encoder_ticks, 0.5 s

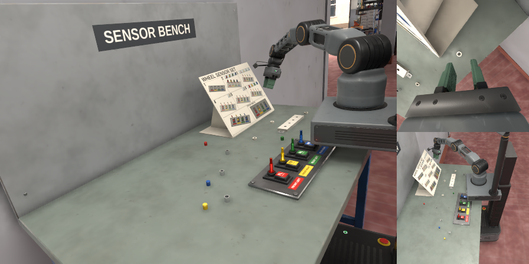R joints 49 70 42 21 74 -99, 515 -425 118, 21 28 -94, 68 -73 -6, 32. Torso joints 545. Base. Camera 34 1015 435, 54 -77 -34, -84 -53 -13
2605,2841,2525,2286,2886,927,32,545,0,0,2048

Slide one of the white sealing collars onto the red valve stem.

2593,2859,2638,2351,2777,765,32,545,0,0,2048
